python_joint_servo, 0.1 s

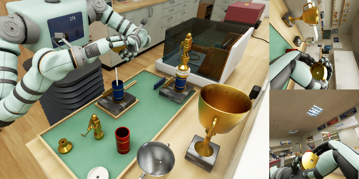R joints 35 40 -4 120 97 -47 51, 487 -98 1147, 0 97 -26, 87 13 48, 46, tips 13 10 105, 18 68 105, 3 69 105. L joints 57 33 -40 109 73 -24 139, 489 -87 1142, -12 -86 50, -72 42 55, 48, tips 13 -9 105, 18 -69 105, 3 -70 105. Torso joints 231. Camera 819 -492 1351, -45 66 -60, 83 56 -1
right.servo_j([0.618, 0.695, -0.068, 2.092, 1.688, -0.824, 0.884])
right.gripper.move(0.046)
right.move_thumb(0.013, 0.010, 0.105)
right.move_index(0.018, 0.068, 0.105)
right.move_middle(0.003, 0.069, 0.105)
left.servo_j([0.986, 0.570, -0.705, 1.904, 1.272, -0.411, 2.435])
left.gripper.move(0.048)
left.move_thumb(0.013, -0.009, 0.105)
left.move_index(0.018, -0.069, 0.105)
left.move_middle(0.003, -0.070, 0.105)
torso.move(0.231)

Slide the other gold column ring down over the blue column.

right.servo_j([0.618, 0.695, -0.068, 2.092, 1.688, -0.824, 0.885])
right.gripper.move(0.032)
right.move_thumb(0.013, 0.020, 0.103)
right.move_index(0.017, 0.061, 0.104)
right.move_middle(0.004, 0.065, 0.104)
left.gripper.move(0.047)
left.move_thumb(0.012, -0.008, 0.105)
left.move_index(0.018, -0.070, 0.106)
